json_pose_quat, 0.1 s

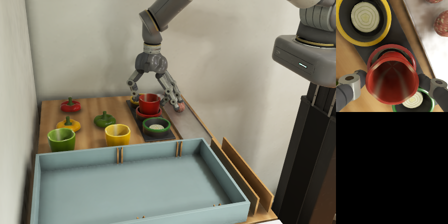R 538 -211 84, 0 0 -100, -86 50 0, 75, tips 0 -50 176, 30 106 171, 0 48 178, -30 106 171. Camera 835 862 596, -29 -84 -45, -95 29 7
{"arm": {"position": [0.538, -0.211, 0.084], "rotation": [0.000, -0.498, 0.867, -0.001], "gripper": 0.075, "thumb": [0.000, -0.050, 0.176], "index": [0.030, 0.106, 0.171], "middle": [0.000, 0.048, 0.178], "ring": [-0.030, 0.106, 0.171]}}

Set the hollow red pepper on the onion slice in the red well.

{"arm": {"gripper": 0.083, "thumb": [0.000, -0.055, 0.176], "index": [0.030, 0.110, 0.168], "middle": [0.000, 0.053, 0.178], "ring": [-0.030, 0.110, 0.168]}}
